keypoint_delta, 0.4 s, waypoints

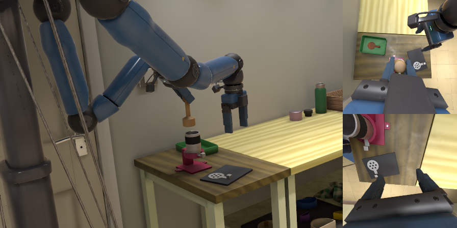R 191 400 1547, 0 100 0, 66 0 75, 86. L 29 288 1584, 51 82 23, 40 1 -91, 30. Base. Camera 553, -2 21 98, 99 10 0

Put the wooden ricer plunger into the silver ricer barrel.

R500500500 L506503493488500523513501469 B500500500
